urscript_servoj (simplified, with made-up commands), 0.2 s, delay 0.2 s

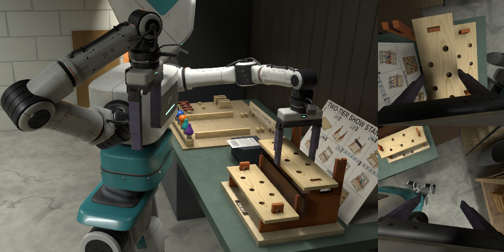R joints 27 119 29 122 149 -115 47, 180 -320 371, 0 0 -100, 0 -100 0, 128. L joints 98 9 -84 63 94 -100 -8, 544 44 178, 0 0 -100, -89 -46 0, 107. Torso joints 391. Base. Camera 498 -1252 786, -21 90 -37, 97 23 2
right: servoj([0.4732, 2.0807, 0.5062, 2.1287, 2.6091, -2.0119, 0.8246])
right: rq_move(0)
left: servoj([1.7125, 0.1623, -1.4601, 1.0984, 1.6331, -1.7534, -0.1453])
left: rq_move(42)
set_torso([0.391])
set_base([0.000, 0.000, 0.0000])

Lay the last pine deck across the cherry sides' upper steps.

left: servoj([1.6991, 0.1683, -1.4759, 1.1113, 1.6306, -1.7311, -0.1416])
left: rq_move(62)
